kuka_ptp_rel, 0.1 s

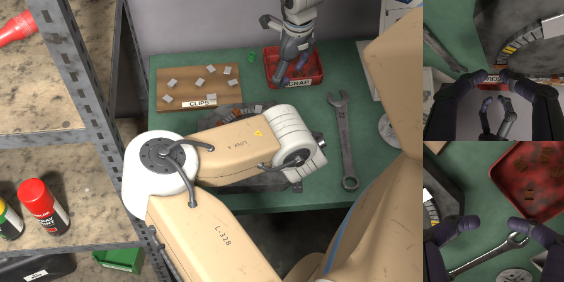R joints 112 29 -117 101 -70 14 -111, 407 -250 72, 1 -1 -100, 2 -100 1, 31, tips 0 -24 130, 0 24 130. L joints 96 -8 -105 112 -50 -38 61, 310 -127 71, 36 -57 -74, 78 61 -9, 14, tips 0 16 146, 0 -15 147. Torso joints 490. Base. Camera 44 373 896, 40 -39 -83, -76 -65 -6

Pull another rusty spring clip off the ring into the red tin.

R: PTP_REL {A1 -0.77, A2 -1.64, A3 2.14, A4 2.02, A5 -0.84, A6 -0.61, A7 9.89}
R: GRIP(31.2)
L: GRIP(14.4)
